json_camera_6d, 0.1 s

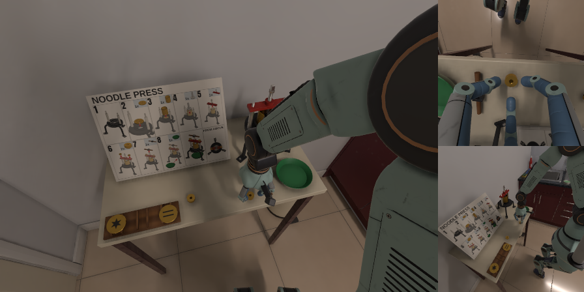R 104 145 661, 0 62 78, -97 -18 14, 41, tips 0 -28 147, 25 14 147, -25 14 147. Base. Camera 653, 0 -62 -78
{"arm": {"position": [0.104, 0.145, 0.661], "rotation": [-0.229, 0.762, -0.605, -0.973, -0.180, 0.142], "gripper": 0.041, "thumb": [0.000, -0.028, 0.147], "index": [0.025, 0.014, 0.147], "middle": [-0.025, 0.014, 0.147]}, "base": [0.000, 0.000, 0.000]}

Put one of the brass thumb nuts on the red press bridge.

{"arm": {"position": [0.104, 0.156, 0.676], "rotation": [-0.230, 0.763, -0.604, -0.973, -0.181, 0.142], "gripper": 0.042, "thumb": [0.000, -0.029, 0.146], "index": [0.025, 0.015, 0.147], "middle": [-0.025, 0.014, 0.147]}, "base": [0.000, 0.000, 0.000]}
